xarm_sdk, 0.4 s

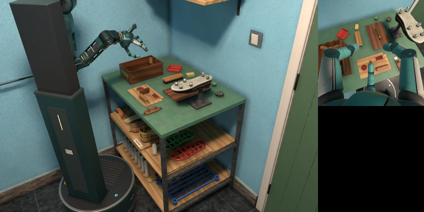R 311 -296 309, 45 -61 -65, -89 -20 -42, 68, tips 0 -42 153, 36 21 153, -37 21 153. Base. Camera -1097 -932 913, 78 30 -55, 33 -94 -5
arm.set_servo_cartesian([310.8, -295.9, 308.9, -147.3, -39.2, -99.4])
arm.set_gripper_position(389)
arm.move_thumb(0.0, -42.0, 152.5)
arm.move_index(36.5, 21.0, 152.6)
arm.move_middle(-36.7, 21.2, 153.0)
base.move(0.0, 0.0, 0.0)

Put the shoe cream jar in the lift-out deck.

arm.set_servo_cartesian([310.1, -296.0, 309.1, -147.2, -39.1, -99.4])
arm.set_gripper_position(390)
arm.move_thumb(0.0, -42.1, 152.5)
arm.move_index(36.4, 20.8, 152.5)
arm.move_middle(-36.7, 21.4, 153.0)
base.move(3.2, 0.1, 6.1)
